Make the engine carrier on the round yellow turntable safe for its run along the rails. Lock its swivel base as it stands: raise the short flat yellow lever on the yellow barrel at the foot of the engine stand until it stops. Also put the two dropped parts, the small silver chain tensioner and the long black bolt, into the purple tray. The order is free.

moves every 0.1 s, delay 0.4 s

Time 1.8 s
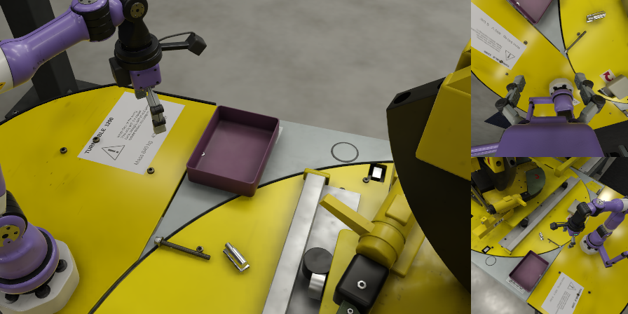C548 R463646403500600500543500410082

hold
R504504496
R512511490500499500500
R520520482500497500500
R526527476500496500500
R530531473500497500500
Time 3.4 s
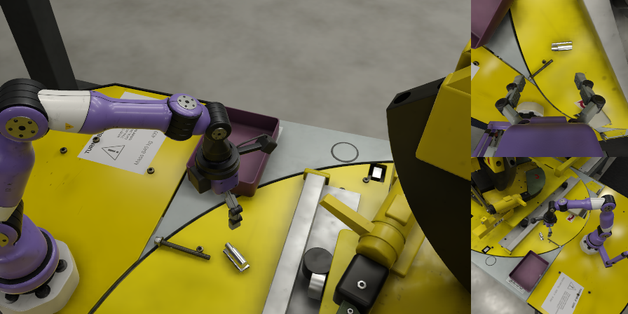C548 R493684376499600501555502416082

R501507499
hold
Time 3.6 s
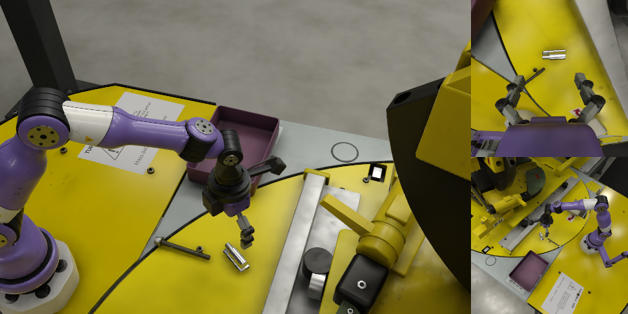C548 R496692373499600500557500418082

hold
R500502501
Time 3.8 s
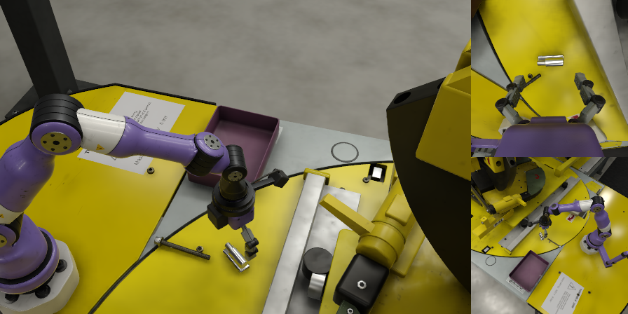C548 R497697372499600501558501418082

R500512500
R500522499
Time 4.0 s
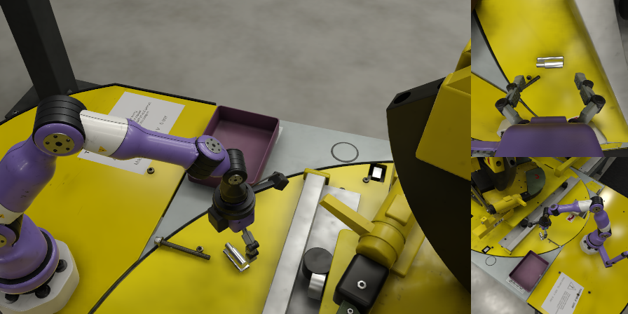C548 R497697372500600500558500418082

R500523500
R499519500500500500484
R500512500
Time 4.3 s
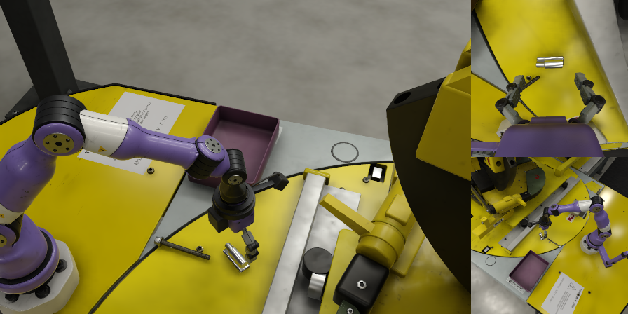C548 R497698372500600500558500418082

R500506500
R500502500
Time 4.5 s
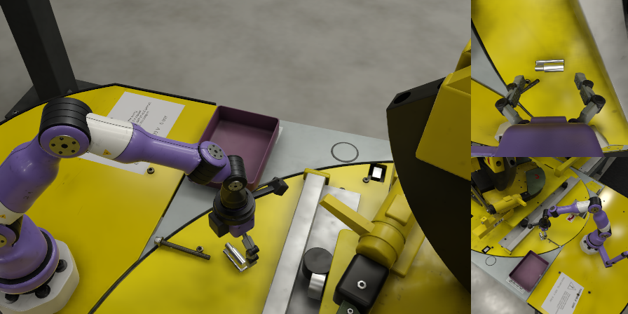C548 R497704372500600500557500418082

hold
hold
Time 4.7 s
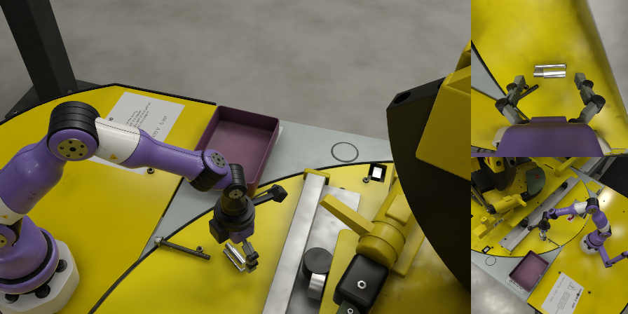C548 R497708372500600500558501418082

R500500500500500500460
R500500500500500500460
